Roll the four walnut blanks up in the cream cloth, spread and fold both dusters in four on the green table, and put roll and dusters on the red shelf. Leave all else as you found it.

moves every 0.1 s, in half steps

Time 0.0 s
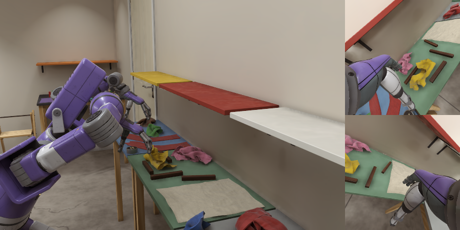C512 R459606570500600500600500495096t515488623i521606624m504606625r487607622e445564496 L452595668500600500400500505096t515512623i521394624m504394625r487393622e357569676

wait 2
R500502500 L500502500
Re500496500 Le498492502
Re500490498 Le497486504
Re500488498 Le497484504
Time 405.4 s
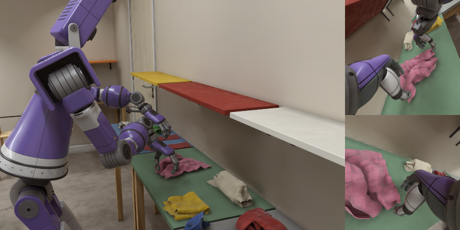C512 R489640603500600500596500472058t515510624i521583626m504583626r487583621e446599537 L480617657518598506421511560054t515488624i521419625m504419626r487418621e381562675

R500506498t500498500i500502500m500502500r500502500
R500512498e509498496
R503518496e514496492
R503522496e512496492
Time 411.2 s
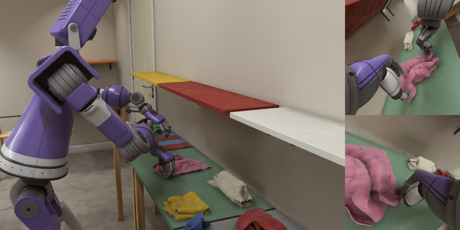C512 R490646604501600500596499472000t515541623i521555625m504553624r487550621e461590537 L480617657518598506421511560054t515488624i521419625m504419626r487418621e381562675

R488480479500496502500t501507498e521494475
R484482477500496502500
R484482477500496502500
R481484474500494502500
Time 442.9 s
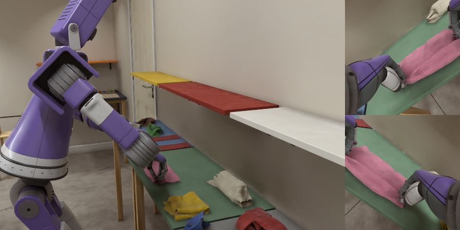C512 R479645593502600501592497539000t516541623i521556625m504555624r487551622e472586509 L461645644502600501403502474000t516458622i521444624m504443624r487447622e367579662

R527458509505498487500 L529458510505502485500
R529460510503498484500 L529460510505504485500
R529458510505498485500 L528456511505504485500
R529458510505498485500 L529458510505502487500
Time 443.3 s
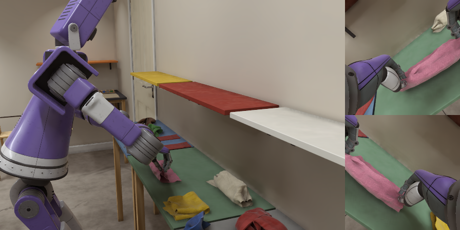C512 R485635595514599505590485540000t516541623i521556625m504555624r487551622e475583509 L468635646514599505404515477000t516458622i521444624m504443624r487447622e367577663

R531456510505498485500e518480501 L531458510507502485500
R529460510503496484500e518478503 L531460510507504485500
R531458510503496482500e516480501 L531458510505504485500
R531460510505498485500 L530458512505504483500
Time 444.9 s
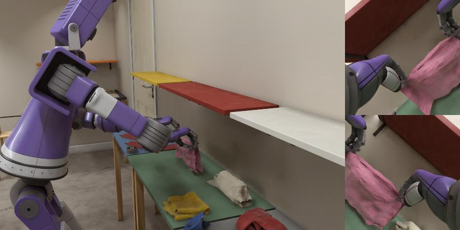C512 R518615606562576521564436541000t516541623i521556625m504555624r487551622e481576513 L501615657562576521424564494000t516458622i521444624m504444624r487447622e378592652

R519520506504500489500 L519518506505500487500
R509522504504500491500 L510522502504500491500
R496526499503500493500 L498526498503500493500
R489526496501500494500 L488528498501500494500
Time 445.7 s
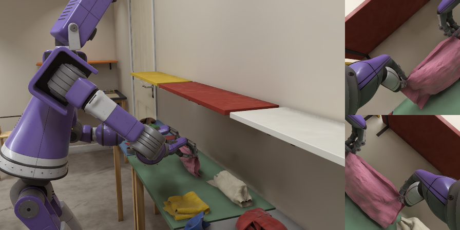C512 R517626606571567524556427539000t516541623i521556625m504555624r487551622e476582516 L500626657571566523432573497000t516458622i521444624m504444624r487447622e377602634

R471528490503500496500 L471528490503500496500
R469528490503500496500 L469530490501498496500
R469528490501500496500 L469528490501498496500
R469528490501500496500 L469528490501500496500
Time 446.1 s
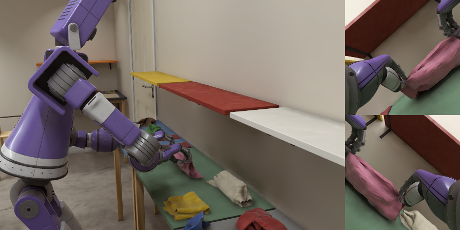C512 R511632604573564525554425538000t516541623i521556625m504555624r487551622e472586515 L494632655573564525434575498000t516458622i521444624m504444624r487447622e373605625

R467528490501500496500e485514503 L469526490503500496500
R467526490501500496500 L467526490501500496500
R467524490501500496500 L467524490501500496500
R467526490 L467526490501500496500
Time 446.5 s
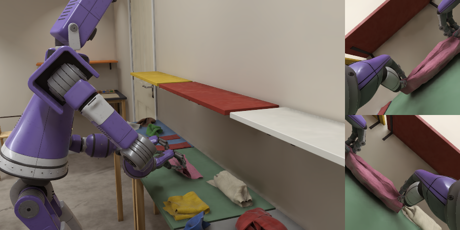C512 R504637602574562525551423537000t516541623i521556625m504555624r487551622e468590515 L487638653575562525437577499000t516458622i521444624m504444624r487447622e369606617

R469522490500500498500 L469522490
R471520490500500498500 L471520490
R473516491 L473518491
R475514491 L475514491
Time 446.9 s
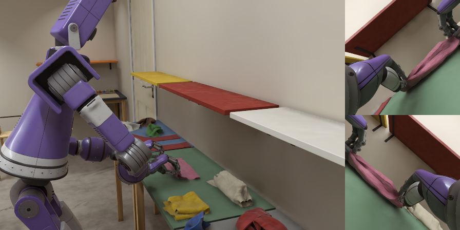C512 R499641600575561526550422537000t516541623i521556625m504555624r487551622e464593515 L481641651575561525437578499000t516458622i521444624m504444624r487447622e366606612

R481510494 L481510494
R485508495 L487506495
L494504497
hold
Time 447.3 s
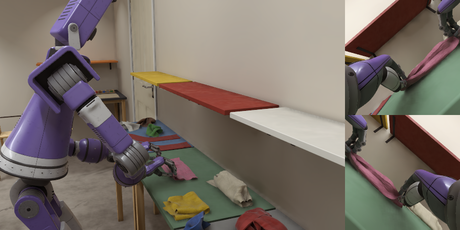C512 R495643599575561526550422537000t516541623i521556625m504555624r487551622e463594515 L478643650575561525437578499000t516458622i521444624m504444624r487447622e364606610

R500500500 L500500500
hold
Rt500505498i500495498
Rt500498500i500502500m500505501r499507501 Lt499505501i500496501m500494501r500493501
R498500500t499484501i500514501m500514501r499518501 L498500500t499520502i500484501m500483501r500481501
Rt499475502i500521501m500518501r500522500 L496500499t499529502i500478501m500478501r500478500
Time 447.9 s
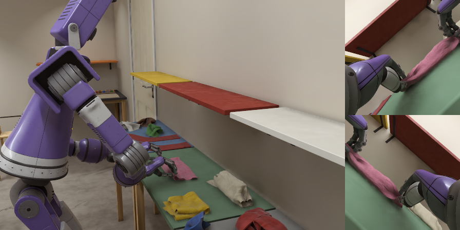C512 R495643599575561526550422537008t516537623i521560625m504561625r487559623e462594515 L478643650575561525437578499011t515464623i521438625m504437625r487439623e364606610

R496498499t499477501i500518500r501521499 L496498499t500525501i500480500m500485500r500479499
R496498497i500511499m500512500 L496498499i500488500m500489500
R496500497500500502500e504496501 L494502499500500502500t500510500r500493499
R494500497t500495500i500502500e504498501 L494502499t500510500
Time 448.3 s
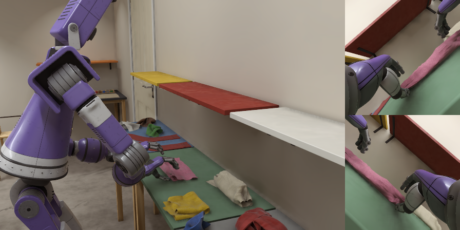C512 R494643598575561526551422537044t515519624i521578625m504578625r488579622e463594514 L477643649575561525437578499049t515482624i521418626m504419626r487418622e363606610

R494498499500500502500t500493500e502500498 L494502497500500502500t500511501
R493496497497500504500e503500494 L490500498499500504500t500511501
R491492496497500504500t501493500e506496491 L486496497501502506500t500512501
R485488493497498506500 L482490499500502508500t501512500
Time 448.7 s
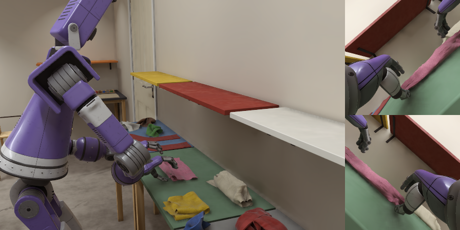C512 R492642597574563525552424538050t515514624i521579625m504580625r488580622e464594513 L475642649574563525436576499053t515486625i521418626m504418626r487417621e361605611

R482482488495498507500t501496500 L480486498500504510500
R487476483494498509500t500501500 L482480497502508513500t501508499
R494474480494498511500t500503500 L491474494505512517500t500502500
R501472476493498515500 L499470494506516522500t500495500
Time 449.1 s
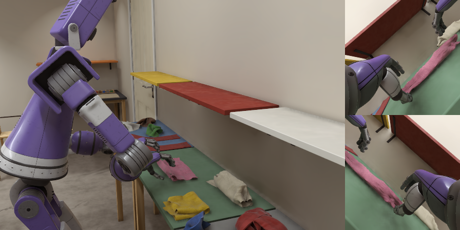C512 R489638594569569523557429542052t515512624i521579625m504580625r488580622e466591508 L471638648569569522428570504063t515496624i521418626m504418626r487417621e353599622

R508470471493500517500 L507470493507520526500t500493500
R512468468495500517500 L511470494507524528500
R513466466494500519500e526466458 L514468492509526530500
R515466464494500519500e528462459 L514470490509526530500
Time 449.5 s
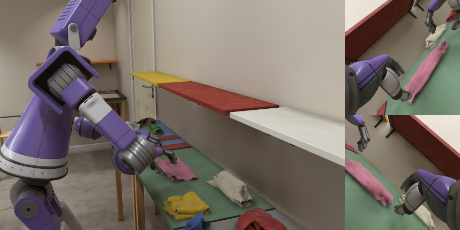C512 R491631587559578520565439545050t516514624i521579625m504580625r488580622e471586498 L473632646557581516418554520057t516490624i521418626m504418626r487417621e356583653

R515470464494500519500e522464459 L516474491509526528500
R517474463494500519500e516464456 L518478491509528526500
R517476463495500517500e514464458 L518484489510528524500
R520480459495502517500e512462456 L521490486508528524500e573438542
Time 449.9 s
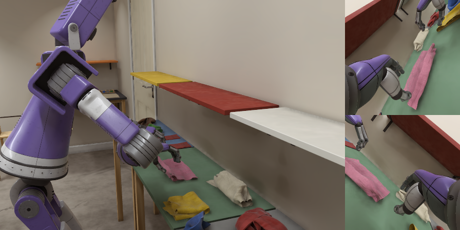C512 R493626581549586517572449547050t516514624i521579625m504580625r488580622e475578489 L476628644545588513415538537057t515489624i521418626m504418626r487417621e372563673

R522484457495502517500e511462455 L524496480508530522500e569458525
R525486454495502517500e507460454 L530500473506532520500e570470515
R526490450494502519500e505458452 L534504470505534517500
R528490450494504519500e501456451 L537506466505536517500
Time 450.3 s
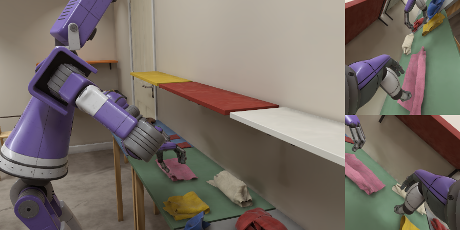C512 R498623570536593512579463548050t516514624i521579625m504580625r488580622e477569479 L482628639532594509422521560057t515489624i521418626m504418626r487417621e387556677

R528490450495504517500e499456453 L537508466507536518500
R530490449495502517500 L537508468507536516500
R528496448495502517500 L535514468505536517500
R530496449497504518500 L534514472505536517500
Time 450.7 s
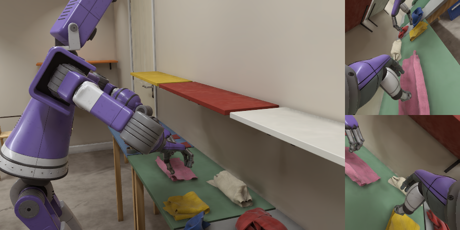C512 R504621559524597508584475548050t516514624i521579625m504580625r488580622e476560470 L489631632523597507438509578057t515489624i521418626m504418626r487417621e405552676

R530500449497504518500 L533518474503534517500
R530504451495504513500 L530524479501532514500
R527508454496504511500 L528528483501532514500
R524508460498504512500 L523526488500528512500
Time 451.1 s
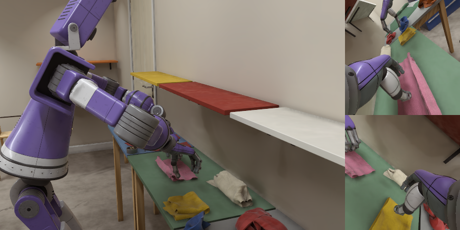C512 R510622548513599505588486546050t516514624i521579625m504580625r488580622e473554463 L495636628512599504459501591057t515489624i521418626m504418626r487417621e419558669

R520506471499502508500 L518520491500520510500
R511502484499502504500 L509512496501512506500
Re504492501
hold
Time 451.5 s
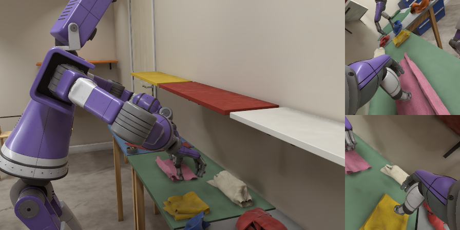C512 R512623544509599504589490544050t516514624i521579625m504580625r488580622e473552461 L497638626507600503469500595057t515489624i521418626m504418626r487417621e424560665

hold
R500500500 L502504500500500500500
L502510500499502504500
L502516502499502506500
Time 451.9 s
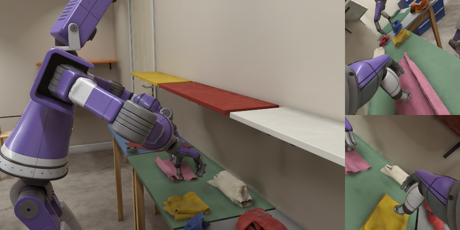C512 R512623544509599504589490544050t516514624i521579625m504580625r488580622e473551461 L498639626507600503469499595057t515489624i521418626m504418626r487417621e425561664

L504520503499502508500
L504524503500502508500
L504524503500504508500
L502522502
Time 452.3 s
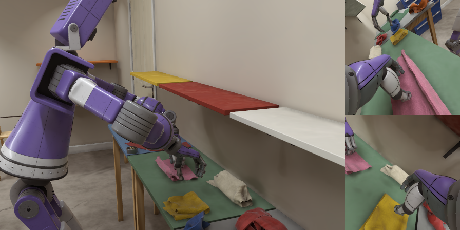C512 R512623544509599504589490544050t516514624i521579625m504580625r488580622e473551461 L498644627501600502471498596057t515489624i521418626m504418626r487417621e429564660

L500522500499502504500
L500520500
L500514500
L500506500
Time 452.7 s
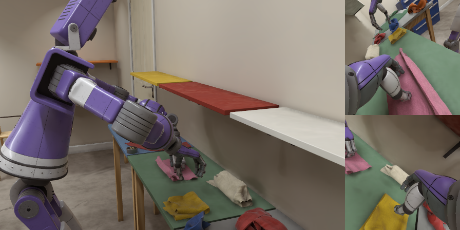C512 R512623544509599504589490544050t516514624i521579625m504580625r488580622e473551461 L498647627499600501472498596056t515489624i521418626m504418625r487417621e430566657

hold
L500506502
Li499499500
Lt500497500i499503500m500503500r500503500
Lt500491500i500509500m500508500r500508500
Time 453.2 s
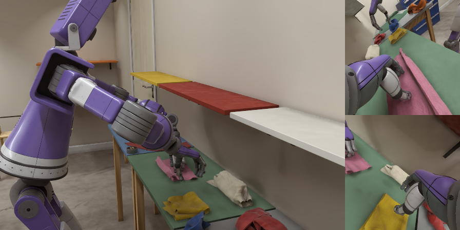C512 R512623544509599504589490544050t516514624i521579625m504580625r488580622e473551461 L498647627499600501472499596054t516488624i521419626m504419625r487419621e430566657

Lt499488500i500512500m500512500r500512500
Lt499489500i500512500m500512500r500512500
Lt500497500i500502500m499500500r500505500
Lt501496499i500504499m500501500r500505500
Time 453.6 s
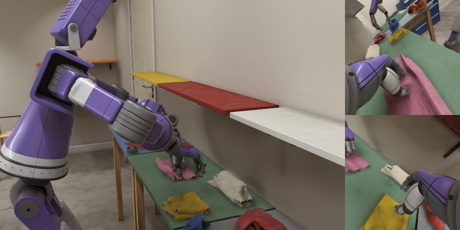C512 R512623544509599504589490544050t516514624i521579625m504580625r488580622e473551461 L498647627499600501472499596034t515478624i521428626m504429625r487431621e430566657

Lt501490498i500508498m500503499r500504500
Lt501487497i500510498m500505499
hold
Lt500493499i500505500m500503500r500502500
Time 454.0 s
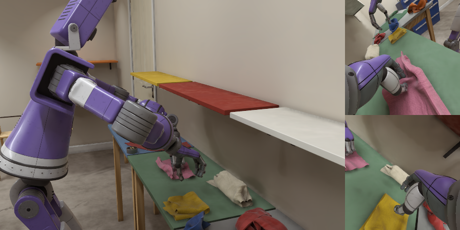C512 R512623544509599504589490544050t516514624i521579625m504580625r488580622e473551461 L498648627499600501472498596016t516465622i521437624m504433624r487435621e430566657

Lt500495499i500504499m500503500r500503500
Li500504499m500503500r500503500
Li500504500m500503500r500504500
Lt500501501i500501501m500501501
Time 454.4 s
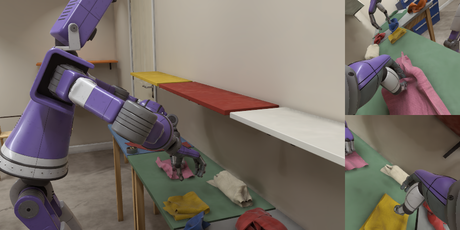C512 R512623544509599504589490544050t516514624i521579625m504580625r488580622e473551461 L498648627499600502472498596009t516462621i521440623m504437624r487438621e430566657

Lt500503502
L500504502t499504502m500500501r500502500
Li500499501m500501501r500502500
Lt500503501r500502500
Lr500502500
Lt500502501r500502500
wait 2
Lr500501500
Lt500497499i500501500m500502500
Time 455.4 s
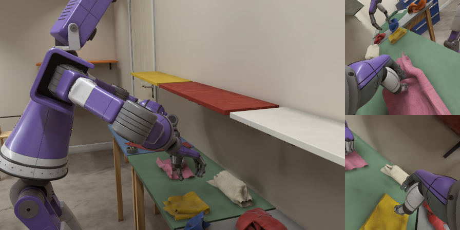C512 R512623544509599504589490544050t516514624i521579625m504580625r488580622e473551461 L498648627499600501472498596012t515467624i521441625m504438625r487444621e430566657

Lt500493498i500503499m500503499
Lt501491497i500505499m500503499
hold
Lr500501500
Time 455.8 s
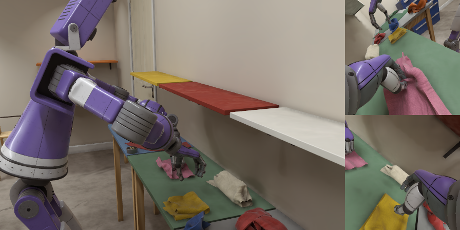C512 R512623544509599504589490544050t516514624i521579625m504580625r488580622e473551461 L498648627499600501472498596004t516461622i521443624m504441624r487444621e430566657

Lt500496499m500501500
hold
Lm500501500
Lt501496499i499503499m500501500r500501500
Li499504499
Lm500501500
Li500504499m500501500r500501500
Lm500501500
Lm500501500
Lt501496499
hold
Li500504499
L498502502m500501500
L496494501r500501500
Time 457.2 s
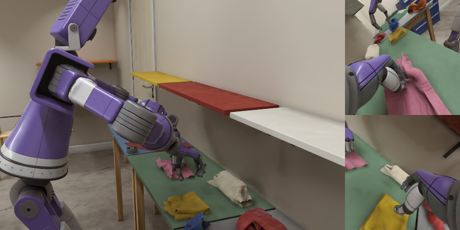C512 R512623544509599504589490544050t516514624i521579625m504580625r488580622e473551461 L498648627499600501472498596001t516460622i521444624m504444624r487446621e430566657

L494484499t501495499
R500500500 L493470497i500504499m500501500
L489464496e487474524
L487466495i499505499m500502500r500501500e488474522
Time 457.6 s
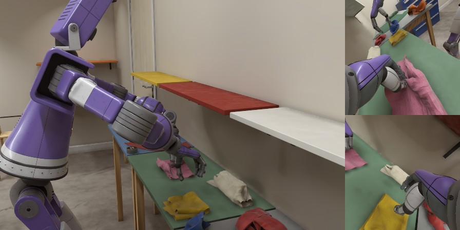C512 R512623544509599504589490544050t516514624i521579625m504580625r488580622e473551461 L496642626499600502472498596000t516459622i521444625m504444624r487447621e428563661

L487468495500498500500t500495498i499506498
L483468495m500502499r500501500
L481468494502498502500t501494498m500502499r500501500
L479470494502498502500
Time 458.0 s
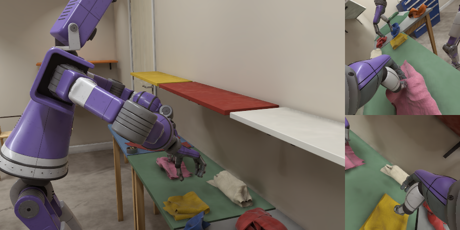C512 R512623544509599504589490544050t516514624i521579625m504580625r488580622e473551461 L493635625499600503471497596000t515459622i521445625m504445624r487448621e424558665

L479470492502498500500
L479470492502498500500
L479472492502496502500
L481470494502496502500
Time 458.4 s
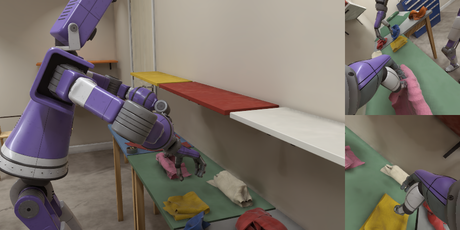C512 R512623544509599504589490544050t516514624i521579625m504580625r488580622e473551461 L488629624498600504469495595000t515459622i521445625m504445624r487449621e420554669

L481470494502496500500
L479470492502494500500e485474515
L479470492502492502500
L481468494502490502500
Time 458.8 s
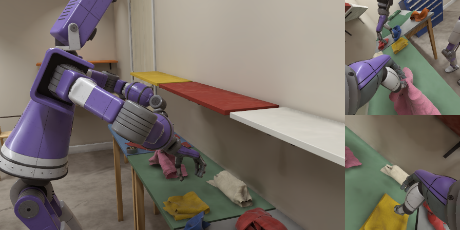C512 R512623544509599504589490544050t516514624i521579625m504580625r488580622e473551461 L484623622498600506465494593000t515459622i521445625m504445624r487449621e417549673

L481470494502490502500
L481468492504490503500
L481470492504490503500
L483470493504490501500
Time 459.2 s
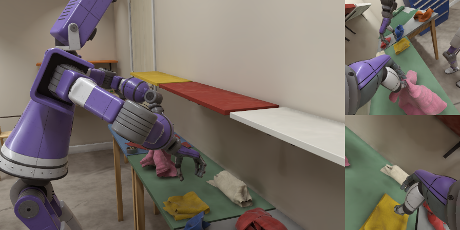C512 R512623544509599504589490544050t516514624i521579625m504580625r488580622e473551461 L480616621496600508458491590000t515459622i521445625m504445624r487449621e413545675

L483474495502490500500
L487478495502492500500
L491486496
hold
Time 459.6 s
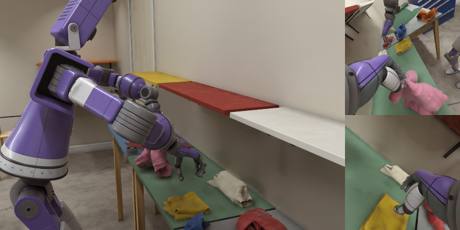C512 R512623544509599504589490544050t516514624i521579625m504580625r488580622e473551461 L477611620495599509453490588000t515459622i521445625m504445624r487449621e410543676

hold
hold
hold
hold
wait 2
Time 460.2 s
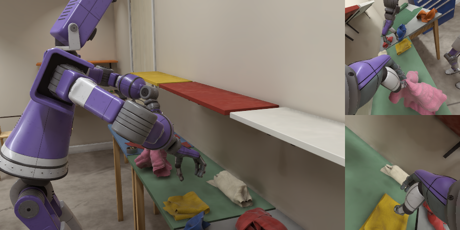C512 R512623544509599504589490544050t516514624i521579625m504580625r488580622e473551461 L477611620495599509453490588000t515459622i521445625m504445624r487449621e410543676

L504506503
L505512505498502500500
L509520506498506500500
L511526506498506500500
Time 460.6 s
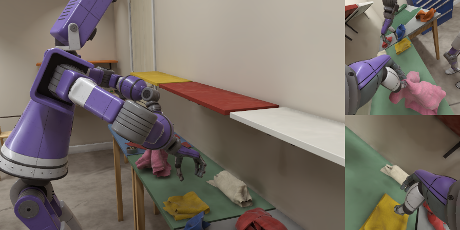C512 R512623544509599504589490544050t516514624i521579625m504580625r488580622e473551461 L479614621495600508455490589000t515459622i521445625m504445624r487449621e411544676

L511530506496506497500
L511530506496506497500
L513528508498506498500
L513528508498504500500
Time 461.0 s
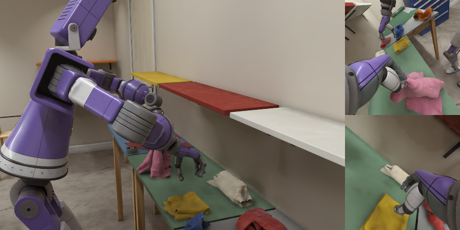C512 R512623544509599504589490544050t516514624i521579625m504580625r488580622e473551461 L481620622497600507459493591000t515459622i521445625m504445624r487449621e413548675

L511530508498502500500
L511530506498502498500e511510494
L511530506498502498500
L511528508498502500500
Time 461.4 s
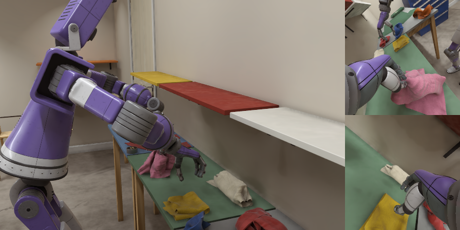C512 R512623544509599504589490544050t516514624i521579625m504580625r488580622e473552461 L483626624498600505460495592000t515459622i521445625m504445624r487449621e415550673

L511530508498502500500
L511528508498502500500
L509524506498502500500
L506518503
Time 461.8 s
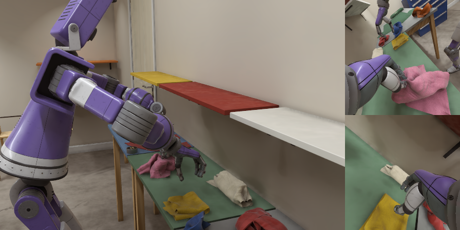C512 R512623544509599504589490544050t516514624i521579625m504580625r488580622e473551461 L486632625498600503462496592000t515459622i521445625m504445624r487449621e417554671

hold
L502502500
hold
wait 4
L494490499498502500500
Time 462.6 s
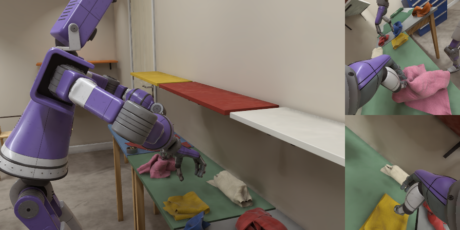C512 R512623544509599504589490544050t516514624i521579625m504580625r488580622e473551461 L486633625498600503462496592000t515459622i521445625m504445624r487449621e418555671

L490480498
L485468495498502498500
L481458492498502498500
L479454492496502499500
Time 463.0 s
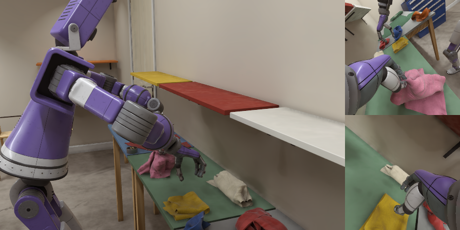C512 R512623544509599504589490544050t516514624i521579625m504580625r488580622e473551461 L482625624499600502463498593000t515459622i521445625m504445624r487449621e414552673

L479454492496504499500e481474513
L481454492
L481454492498502500500
L479456490498504502500
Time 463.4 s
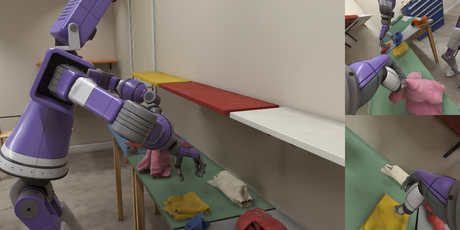C512 R512623544509599504589490544050t516514624i521579625m504580625r488580622e473551461 L479617622500600500465500594000t515459622i521445625m504445624r487449621e410547676

L481454490
L483452491500502500500
L483452493500502500500
L483452493500502500500
